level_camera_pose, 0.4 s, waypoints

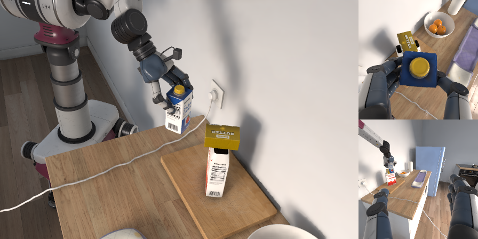R -601 477 943, 69 7 -72, -71 -10 -69, 126, tips 0 -75 145, 23 74 147, 0 74 147, -23 74 147. L 22 571 739, 56 77 -31, -48 0 -88, 48, tips 0 33 144, 23 -32 147, 0 -33 147, -23 -33 147. Camera 1812, 3 65 76, 100 -5 0
R350619486569507428429490431126t500500500i500500500m500500500r500500500 L506643435556577469452500412048t500500500i500500500m500500500r500500500

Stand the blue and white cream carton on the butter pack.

R349619486 L527633432563576484476500403034t500473491i500515497m500516497r500516497
